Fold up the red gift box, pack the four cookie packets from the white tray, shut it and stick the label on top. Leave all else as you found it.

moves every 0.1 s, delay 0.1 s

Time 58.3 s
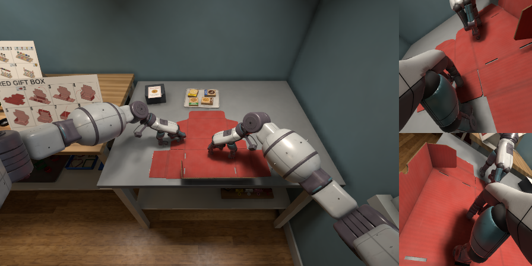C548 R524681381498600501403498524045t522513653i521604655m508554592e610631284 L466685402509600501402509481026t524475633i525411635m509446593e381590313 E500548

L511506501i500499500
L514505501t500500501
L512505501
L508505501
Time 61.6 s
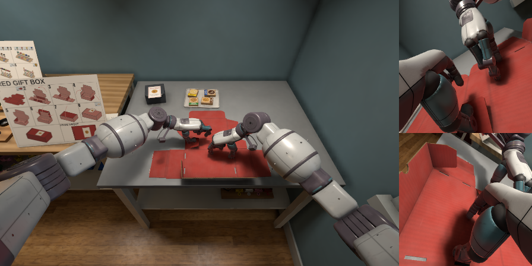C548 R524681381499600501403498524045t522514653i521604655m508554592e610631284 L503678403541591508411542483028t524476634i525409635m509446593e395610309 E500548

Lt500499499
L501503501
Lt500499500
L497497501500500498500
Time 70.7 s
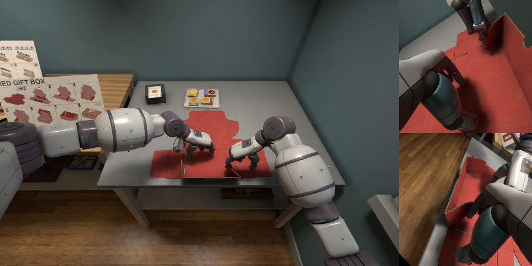C548 R545672360509600499401509513046t520513652i521603653m508554593e600647261 L503680380501600501404501473047t522489653i522397655m509446590e387588318 E500548

R539496499e518495492 Lt500494500i500503500m500500496
R522499497 Lt500495500i500501500m500500496
Lt500496500m500500497
Lt500497500i500499500m500500499
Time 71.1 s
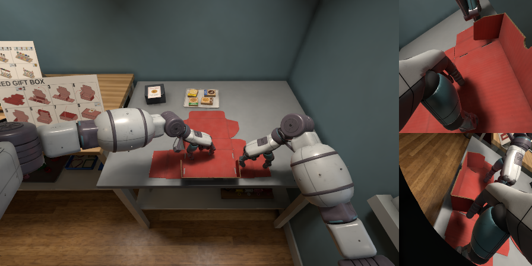C548 R557670359508600499401508513046t520513652i521603653m508554593e606644259 L503680379500600501404501473047t521489653i521398654m509446585e387588318 E500548

Lm500500502
R500501502 Lt500498500m500500503
Lm500500504
R501501502 Li500499501m500500503
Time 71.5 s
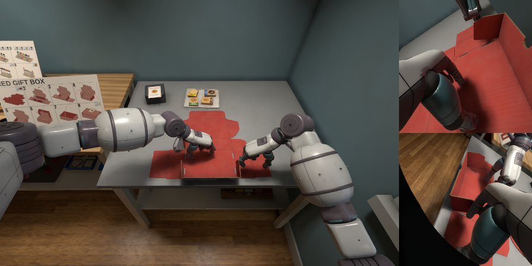C548 R557670359509600499401509513046t520513652i521603653m508554593e607644259 L503680379500600501404500473047t522489653i522397654m509446587e387588318 E500548

R501502502 Lt500499501m500500503
hold
hold
Lm500500501
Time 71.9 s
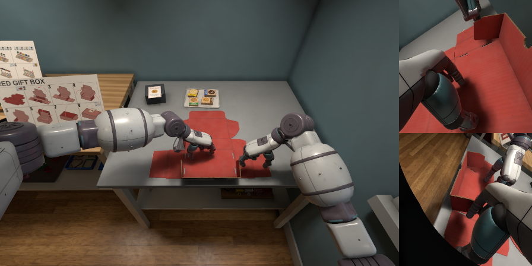C548 R557670360509600499401509513046t520513652i521603653m508554593e607644259 L503680380500600501404501473046t522489653i522398655m509446590e387588318 E500548

hold
R501501502t501500500i500499498
R504503510500498503500t502503495i501495492
R509504520501495506500t503507488i502493487 L499513499
R514506527501494508500t503510483i503492485 L499514499
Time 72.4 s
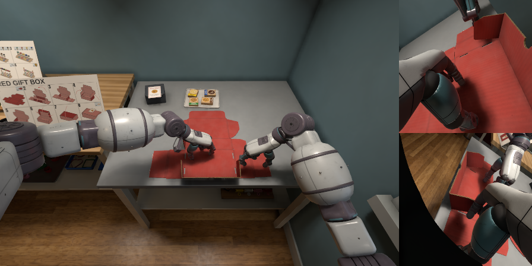C548 R558670362506600499401506511041t522515649i522599648m508554593e607644260 L503680380500600501404501473046t522488653i522397655m509446591e387588318 E500548

R517508527500494509500t501505490i501496492
R522511521500495508500t501504493i501496496
R527514514500496505500t500503498i500498500m500500499 L498515499m500500501
R532516509501496504500t500499500i500500499m500500499
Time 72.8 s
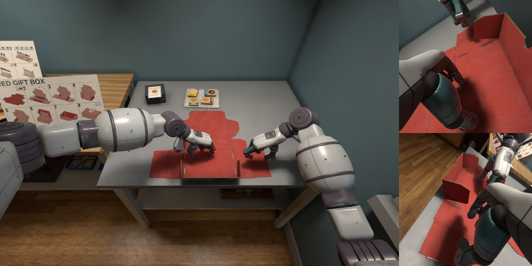C548 R565674371495600500400495503029t524524635i524592636m508554593e607641267 L503680379500600501404501473046t522489653i522398655m509446591e387588318 E500548

R532516507501496503500t500501499i500499499m500501500
R523520505500498502500t500503500i500497498m500500499
R510525503t500500499i500501499m500500501
R501525501t500499500i500499500e493504498
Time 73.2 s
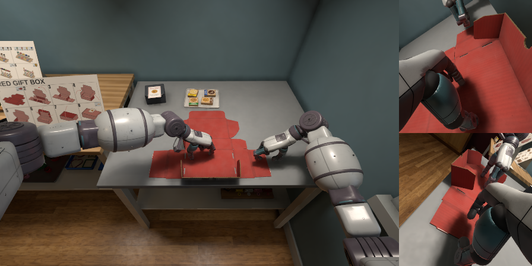C548 R576681373491600500400491499026t524526634i525590635m508555592e611638269 L503680380500600501404501473046t522489653i522398655m509446592e387588318 E500548

R499519502t501503499i501496499m500500498
R495511502t500501499i500499500m501500500
R491506502i500501500m500500501
R487504501m500500501
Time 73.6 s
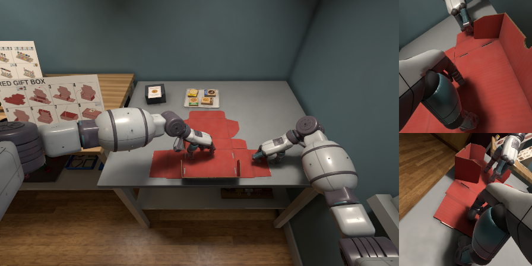C548 R575687373492600500400492499025t524526633i525588634m509554592e609639269 L503680380500600501404501473046t522489653i522398655m509446592e387588319 E500548

R487504501i500502501
R491504501
R494504502
Ri499501500
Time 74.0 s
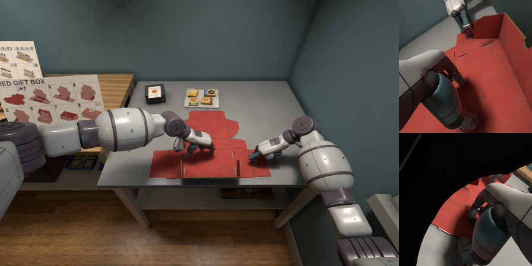C548 R572687373492600500400492499028t524524633i525590635m509554593e607640269 L503680380500600501404501473046t522489653i522398655m509446592e387588319 E500548

hold
Rt500502500
R496502501500499504500
R499497501500499511500
R501492501500500518500t500503499
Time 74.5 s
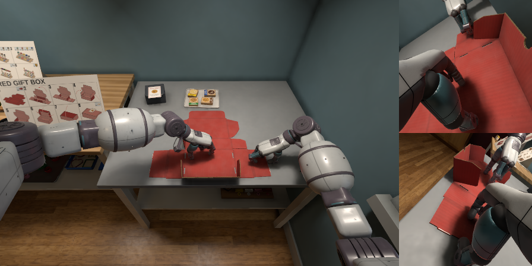C548 R572687373490599500401490499029t524524634i525591635m509554593e607640269 L503680380500600501404501473046t521489653i522398655m509446592e387588319 E500548

R501489502500500521500
R500488502500500522500t500504498
R499487501500499522500
R497487501499499521500
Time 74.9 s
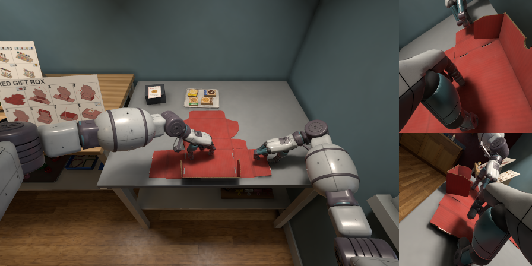C548 R572681373462593500407462499028t524524634i525591635m509554593e605641270 L503680380500600501404501473047t522489653i522398655m509446592e387588318 E500548

R495487501499499521500t500504498e494501506
R493487502499500521500e499499505
R492488501500500521500t500504499e499499504
R489489502500500519500e498499503
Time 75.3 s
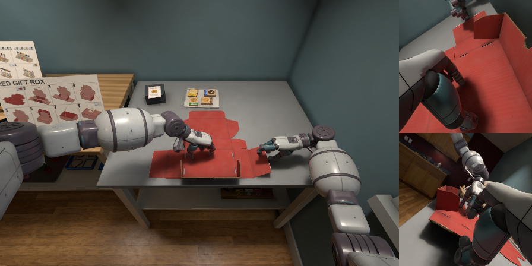C548 R570674373438578500422438499026t524527632i525591635m509554593e604641272 L503680380500600501404501473047t522489653i522398655m509446592e387588318 E500548

R485492501500500513500t500502501e498501501
R481497501499499507500t500500502e497503499 L498515499
R479501501499499501500e494505498
R477499502499500498500t500496504e494506496
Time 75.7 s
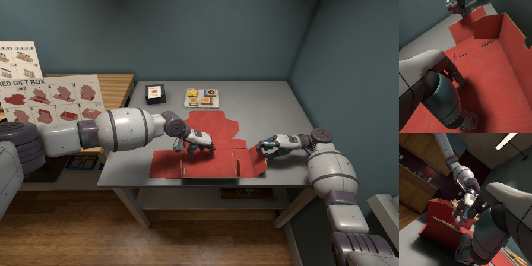C548 R565669373427568500432427499021t524532629i525591635m509554593e604640272 L503680380500600501404501473047t522489653i522398655m509446592e387588319 E500548

R474487502499500496500t500493505
R473477501499500496500t500492505
R475472502500500497500t500496502
R475479501500500498500
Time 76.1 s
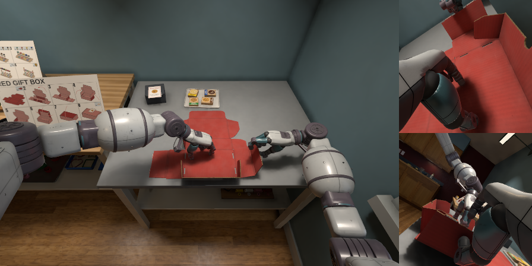C548 R556662372431573500427431499028t524525635i525591635m509554593e603642269 L503680379500600501404501473046t522489653i522398655m509446592e387588318 E500548

R475483501500500498500
R474485502500500498500t500501499
R472489502
R471494502499500499500t500502499
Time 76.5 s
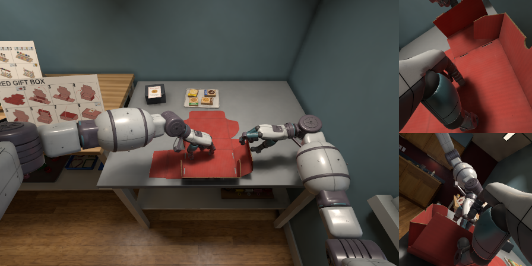C548 R546655373434575500425434499029t524524635i525591635m509554593e601643269 L503680380500600501404501473046t522489653i522398655m509446592e387588318 E500548

R470496502499500498500t500502499
R480497502500500497500
R502502502500500498500t500501499
R524507501500500498500t500501499
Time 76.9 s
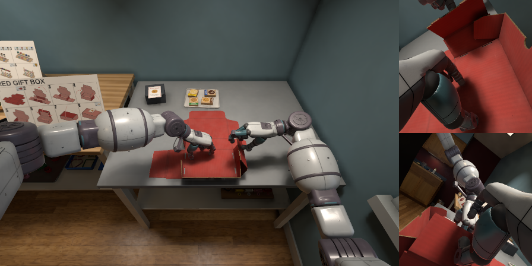C548 R537652373437577500423437499027t524525634i525591635m509554593e597644270 L503680380500600501404501473046t522489653i522398655m509446592e387588318 E500548

R534510501
R535513502500500498500
R533522502500500496500
R533530502499500495500
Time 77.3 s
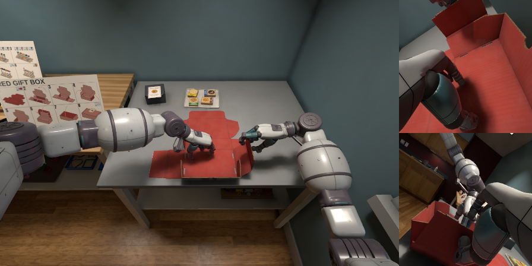C548 R549657373439579500421439499027t524526633i525591635m509554593e602642269 L503680380500600501404501473047t522489653i522398655m509446592e387588318 E500548

R533534502499500495500
R529529502500500496500
R517517502500500497500
hold
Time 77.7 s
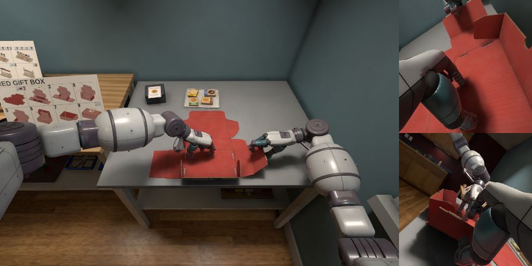C548 R562668373443582500418443499027t524526633i525591635m509554593e607640269 L503680380500600501404501473047t522489653i522398655m509446592e387588318 E500548

hold
hold
hold
hold
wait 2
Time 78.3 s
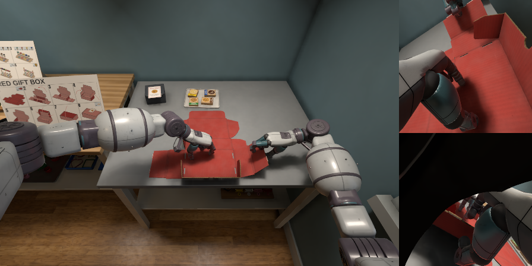C548 R562669373444583500417444499027t524526633i525591635m509554593e608640269 L503680380500600501404501473046t522489653i522398655m509446592e387588318 E500548

R513490504500500497500
R526477506500500495500
R534468509500500493500
R530471511499500493500
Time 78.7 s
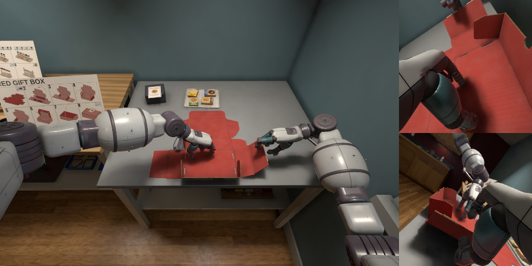C548 R569663374448585500415448499027t524526633i525591635m509554593e612637270 L503680380500600501404501473046t522489653i522398655m509446592e387588318 E500548

R515479524499500490500
R497489537499500486500
R482499546499500484500
R476505547500501484500
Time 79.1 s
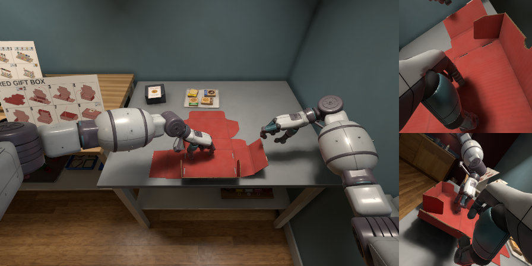C548 R574655385462592499408462499026t524526633i525591635m509554593e616630279 L503680380500600501404501473046t522489653i522398655m509446592e387588319 E500548

R473512544500502485500
R473517540500503486500
R475529528500506488500
R477541516500509490500
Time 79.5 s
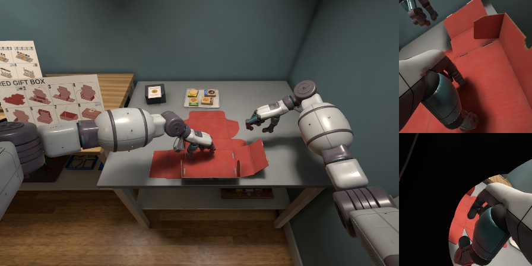C548 R564660401481598499402481501026t524526633i525591635m509554593e609623296 L503680380500600501404501473046t522489653i522398655m509446592e387588318 E500548

R479550506500511493500
R481548504501511495500
R488543502501508497500
R495535502
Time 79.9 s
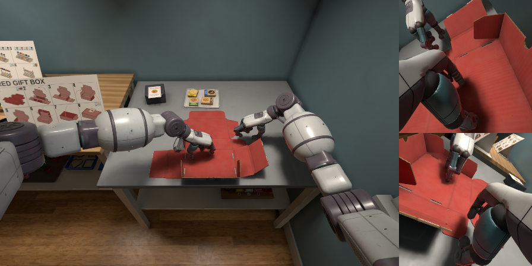C548 R556678403491600501402491515027t524526633i525591635m509554593e602628295 L503680380500600501404501473046t522489653i522398655m509446592e387588318 E500548

R499527501
R499519501
R494511501
R490506501
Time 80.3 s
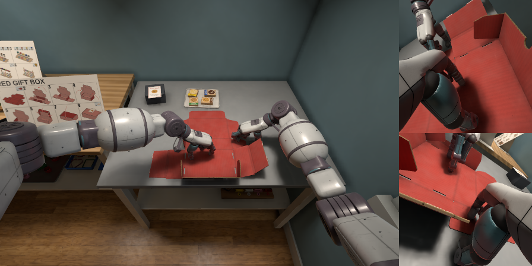C548 R555687403491600501402491517026t524526632i525591635m509554593e599630293 L503680380500600501404501473046t522489653i522398655m509446592e387588318 E500548

R487505501t500499501
R488505501
R491505501
R495505501
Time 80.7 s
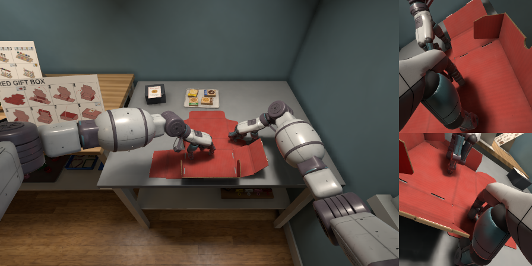C548 R552687404492600502402492517028t524525633i525591635m509554593e598631294 L503680380500600501404501473047t522489653i522398655m509446592e387588319 E500548

hold
Rt501501501
Rt501502501
R497502501500500505500
R499497501502500512500
R500493501503500518500
